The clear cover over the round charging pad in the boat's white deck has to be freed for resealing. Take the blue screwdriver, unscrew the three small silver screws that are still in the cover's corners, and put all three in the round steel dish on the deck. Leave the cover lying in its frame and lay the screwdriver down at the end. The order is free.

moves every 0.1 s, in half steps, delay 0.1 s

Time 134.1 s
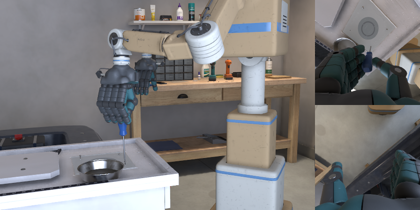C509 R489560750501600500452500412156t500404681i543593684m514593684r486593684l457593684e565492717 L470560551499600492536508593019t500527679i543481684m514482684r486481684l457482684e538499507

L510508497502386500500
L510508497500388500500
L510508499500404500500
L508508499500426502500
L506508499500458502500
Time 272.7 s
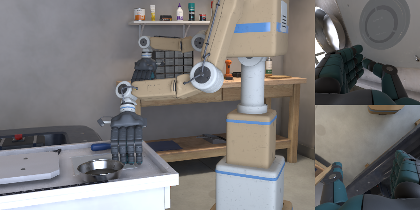C509 R489560750501600500452500412156t500404681i543593684m514593684r486593684l457593684e565493717 L473601556502588452497548588000t500497671i543476684m514476684r486476684l457476684e546528554

L501496506500486500500t500498500
L501496506500488502500
L502496504500490502500
L502496504500494500500
L502496504500496500500
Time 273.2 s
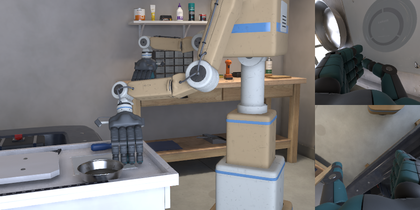C509 R489560750501600500452500412156t500404681i543593684m514593684r486593684l457593684e565493717 L473602556507588452488548587000t500496671i543476684m514476684r486476684l457476684e543527555

hold
hold
hold
L502496502500498500500
hold
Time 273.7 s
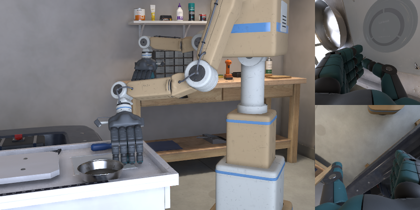C509 R489560750501600500452500412156t500404681i543593684m514593684r486593684l457593684e565493717 L473602556507588452486548587000t500496671i543476684m514476684r486476684l457476684e542527555

Lt500501500i500501500m500501500r500501500l500501500
L502496502i500502500m500502500r500502500l500502500
Lt500501499
hold
Li500503499m500503499r500503499l500503499
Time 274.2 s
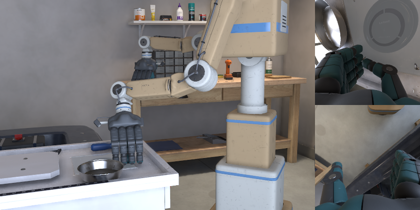C509 R489560750501600500452500412156t500404681i543593684m514593684r486593684l457593684e565493717 L473602556508588452486548586000t500497671i543476684m514476684r486476684l457476684e542527555

L502496502
L500496502500498500500
L500496502500496500500
L500496502
hold
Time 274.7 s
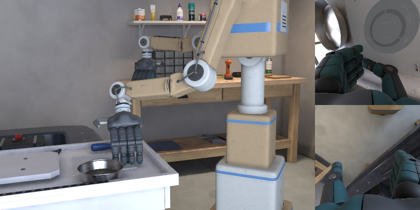C509 R489560750501600500452500412156t500404681i543593684m514593684r486593684l457593684e565493717 L472602556509588452485548586000t500498671i543476684m514476684r486476684l457476684e541526555

hold
L502494502
hold
L502494502
hold
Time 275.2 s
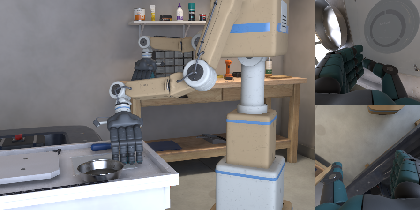C509 R489560750501600500452500412156t500404681i543593684m514593684r486593684l457593684e565493717 L472601556509588453485548586000t500498671i543476684m514476684r486476684l457476684e541526555

L502492502
hold
L502494502
L502494500
hold
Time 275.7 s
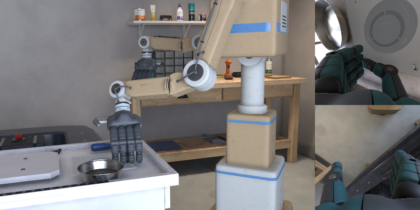C509 R489560750501600500452500412156t500404681i543593684m514593684r486593684l457593684e565493717 L472601556509588453485548586000t500498671i543477683m514477684r486477683l457477683e541526555

L502492500
L504492500
L504490500
L504484500
L502476500
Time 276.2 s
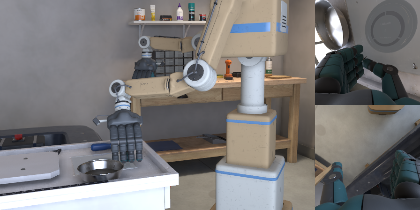C509 R489560750501600500452500412156t500404681i543593684m514593684r486593684l457593684e565493717 L472599556509588453485548586000t500498671i543477683m514477683r486477683l457477683e541526554

L502464500504500502500
L502452498508500501500
L502448496516498503500
L502450498524498504500
L502456496526500504500
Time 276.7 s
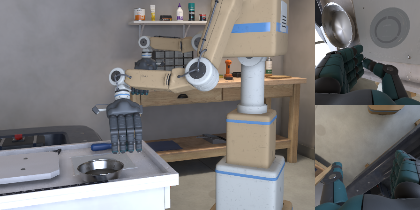C509 R489560750501600500452500412156t500404681i543593684m514593684r486593684l457593684e565493717 L472587556506593463484537591000t500498671i543477683m514477683r486477683l457477683e542524543

L502466496526500504500
L502480498518498502500
hold
L502496502
hold
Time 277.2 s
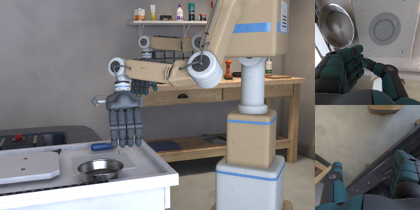C509 R489560750501600500452500412156t500404681i543593684m514593684r486593684l457593684e565493717 L472583556505597476483525595000t500498671i543477683m514477683r486477683l457477683e543520533

Lt500498500i500499500m500499500r500499500l500499500
hold
L497496486502500502500
L483494465508500501500t500498500
L469494441514500503500
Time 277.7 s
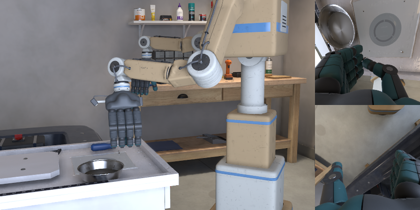C509 R489560750501600500452500412156t500404681i543593684m514593684r486593684l457593684e565493717 L470583553504597478483522596000t500498671i543475684m514475684r486475684l457475684e541518529

L459494419520500504500t500498500i500502500m500502500r500502500l500502500
L456496408520500504500
L454496408521500506500
L459506417517500507500
L466520431512500505500
